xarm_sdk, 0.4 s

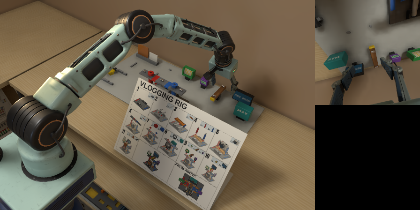R 767 -176 123, 38 0 -92, 0 100 -1, 84. Base. Camera -197 -509 912, 60 41 -69, 61 -79 5
arm.set_servo_cartesian([766.8, -175.7, 122.8, -179.6, 22.4, -179.7])
arm.set_gripper_position(515)
base.move(0.0, 0.0, 0.0)

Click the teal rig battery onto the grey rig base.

arm.set_servo_cartesian([766.8, -175.9, 122.7, -179.6, 22.4, -179.7])
base.move(0.0, -61.9, 0.0)
